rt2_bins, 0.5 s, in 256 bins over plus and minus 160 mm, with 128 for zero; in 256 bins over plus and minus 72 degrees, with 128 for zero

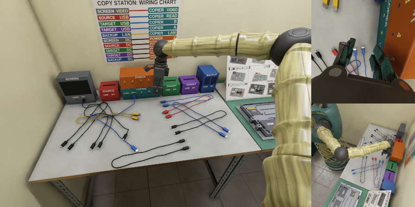R 820 -269 915, 4 8 -100, 89 -45 0, 52. Base. Head -18 40. Camera 131 -28 1413, 73 -24 -64, -31 -95 0

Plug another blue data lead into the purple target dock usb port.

0 125 97 128 127 129 164 137 128 128 128 128 128
